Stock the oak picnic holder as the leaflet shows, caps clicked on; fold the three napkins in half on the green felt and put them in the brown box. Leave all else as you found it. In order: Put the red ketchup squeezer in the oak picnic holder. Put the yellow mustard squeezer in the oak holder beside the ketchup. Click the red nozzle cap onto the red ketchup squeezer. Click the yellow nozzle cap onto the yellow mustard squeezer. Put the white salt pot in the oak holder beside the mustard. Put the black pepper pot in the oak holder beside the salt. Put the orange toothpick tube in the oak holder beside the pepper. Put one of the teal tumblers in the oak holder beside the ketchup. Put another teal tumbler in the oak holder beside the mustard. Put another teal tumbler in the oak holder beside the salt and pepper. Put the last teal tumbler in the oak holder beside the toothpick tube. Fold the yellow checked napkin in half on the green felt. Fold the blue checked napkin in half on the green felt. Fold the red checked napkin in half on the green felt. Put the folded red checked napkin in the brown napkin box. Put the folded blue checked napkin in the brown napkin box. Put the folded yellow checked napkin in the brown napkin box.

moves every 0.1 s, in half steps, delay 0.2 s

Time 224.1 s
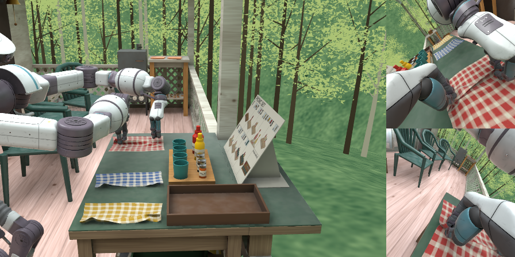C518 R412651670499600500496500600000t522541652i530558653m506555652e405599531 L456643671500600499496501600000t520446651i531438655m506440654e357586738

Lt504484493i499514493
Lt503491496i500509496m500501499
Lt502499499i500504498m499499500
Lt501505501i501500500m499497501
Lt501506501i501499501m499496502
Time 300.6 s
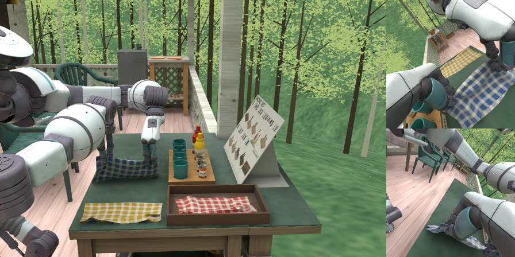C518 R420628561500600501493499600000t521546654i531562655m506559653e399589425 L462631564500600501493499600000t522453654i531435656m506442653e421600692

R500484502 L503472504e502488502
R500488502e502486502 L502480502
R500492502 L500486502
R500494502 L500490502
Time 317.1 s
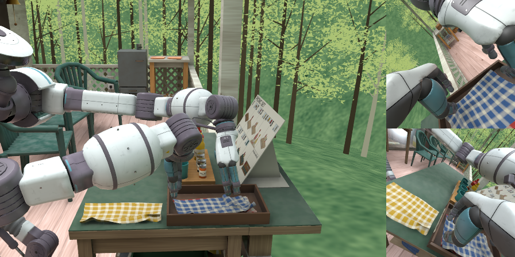C518 R485628501500600501493499600031t521532653i530584654m506584654e395592421 L528627504515599502493499600032t521468653i530416655m506416654e456595617

R425500491e449506456 L427502491499502506500e495510529
R425502491e447506457 L425504491499500508500e496510525
R425502491e448504459 L425504491499500508500e496510521
R425502491e446504461 L427504491499500508500e496508521
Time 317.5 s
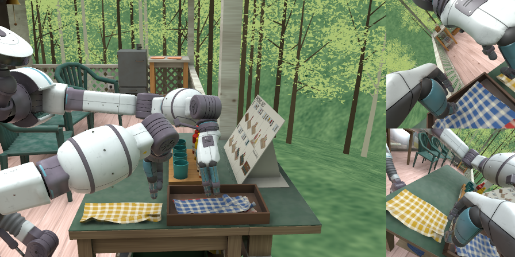C518 R469628499500600501493499600031t521532653i530584654m506584654e384593411 L512627502512599501493500600032t521468653i530416655m506416654e455597624

R425500491e447502463 L425502491497500507500e495506519
R425502491e445502465 L425502491499500506500
R425502491e445502467 L425502491499500506500
R425502491e443500468 L425502489499500508500
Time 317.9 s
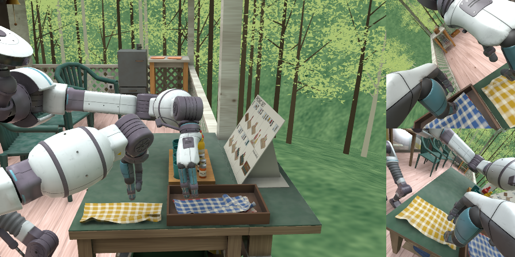C518 R453628497500600501493499600031t521532653i530584654m506584654e372594403 L496628500508600500493500600032t521468653i530416655m506416654e454598629

R425502491e444498470 L427504491499500508500
R425506491 L428508493499500508500
R428514493 L430516492499502508500
R438528493 L440528493499502506500
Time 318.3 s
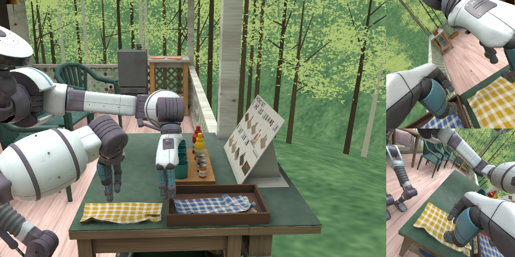C518 R436629495500600501493499600031t521532653i530584654m506584654e359594396 L479629498503600500493500600032t521468653i530416655m506416654e454600631

R452542494 L452540492
R473550497 L471550495e493522507
R487550498 L486552499e493520507
R494546499 L494548501e494522503
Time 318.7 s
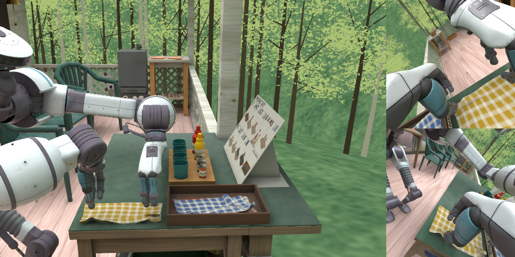C518 R426637494500600501493499600031t521532653i530584654m506584654e350597393 L468637497501600500493500600032t521468653i530416655m506416654e452605632

R498540500 L498542500e494522503
R498532500 L500530498e496516503
R498524500 L498526500e496512503
R500518500 L498520500
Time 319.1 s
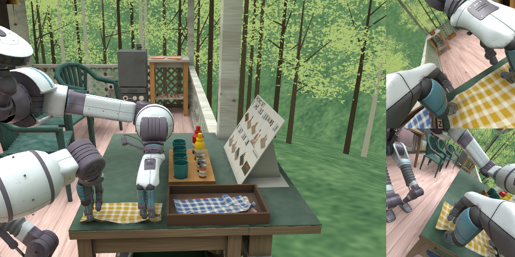C518 R425646494499600501493499600031t521532653i530584654m506584654e349600393 L468645497500600500493500600032t521468653i530416655m506416654e451609633

R500510500 L500510500
R500506500
hold
hold
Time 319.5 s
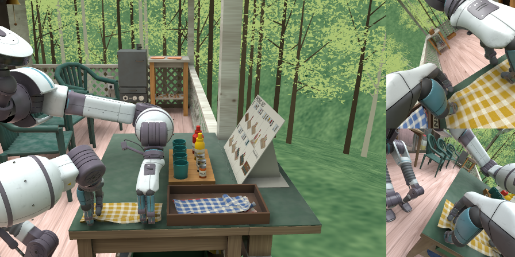C518 R425649494499600501493499600031t521532653i530584654m506584654e348601393 L468648497500600500493500600032t521468653i530416655m506416654e451611633

L500500500
hold
R500502500 L500502500
R500504500 L500504500
R500506500 L500506500
R500506500 L500506500
R500506500 L500506500
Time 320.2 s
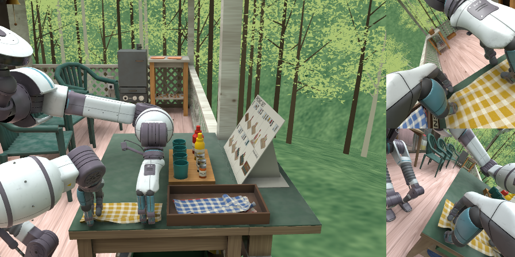C518 R425649494499600501493499600031t521532653i530584654m506584654e348601393 L468649497500600500493500600032t521468653i530416655m506416654e451611633

R500504500 L500506500
R498504500 L500506500
R500506500 L500508500
R500506500
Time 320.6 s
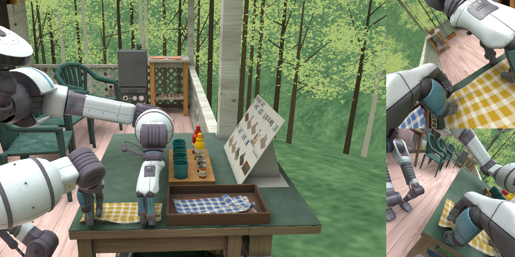C518 R425650494499600501493499600031t521532653i530584654m506584654e348601393 L468650497500600500493500600032t521468653i530416655m506416654e451611633

L500506500
Rt501500500
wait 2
Rt501504500i500497500m500497500 L500506502t500496500i500503500m500503500
R499506504t501505500i500495500m500495500 L501506504t500494500i500505500m500505500
R499506508 L499508506m500505500
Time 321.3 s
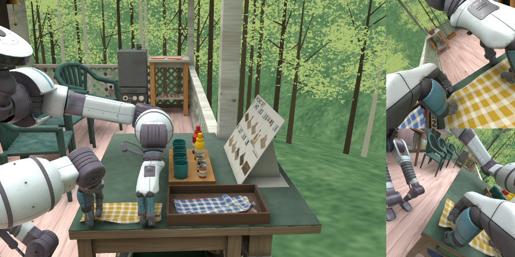C518 R425650494500600501493499600031t521532653i530584654m506584654e348601393 L468650497500600500493500600032t521468653i530416655m506416654e451612633

R500506510t501506500i500495500m500495500 L499508508t500494500i500505500m500505500
R499506508t500506500i500495500m500495500 L501506508t501494500i500505500m500505500
R499506508t500506500i500495500m500495500 L501506508t501495500i500505500m500505500
R499506508t500508499i500495500m500495500 L501508508t501494500i500506500m500505500
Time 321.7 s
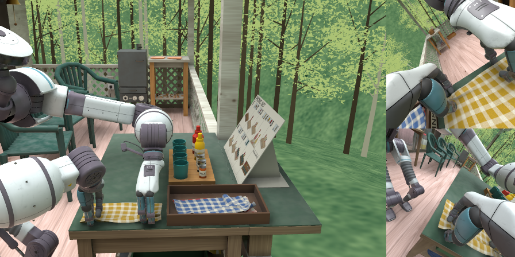C518 R425650495500600501493499600022t521535654i530577655m506578654e349602393 L467650498500600500493500600020t521462654i530421655m506422655e450612635

R501506508t500508499i500495500m500495500 L499508508t500494500i500506500m500505500
R501506508t500508499i500495500m500495500 L499508508t500494500i500506500m500505500
R501504506i500495500m500495500 L501508508t500494500i500507500m500506500
R501504506t500506500i500495500m500495500 L501508506t501494500i500507500m500505500
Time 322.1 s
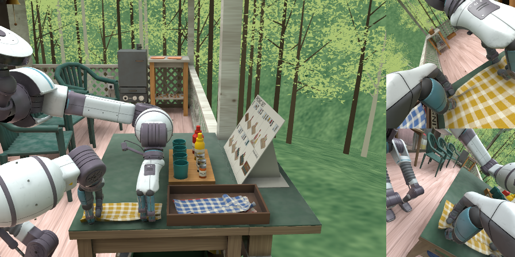C518 R425650497499600501493499600010t521541654i530571655m506571654e350602394 L467650499500600499493501600008t521456654i530428655m506428655e450612636

R501506504t500505500i500495500m500495500 Lt500494500i500508499m500506500
Rt500505500i500494500m500495500 L499508504t500493499i500509498m500506499
Rt500507499i500494499m500495500 Li500507498m500503499
Rt500508499m500496500 Lt502486495i499512496m500504498
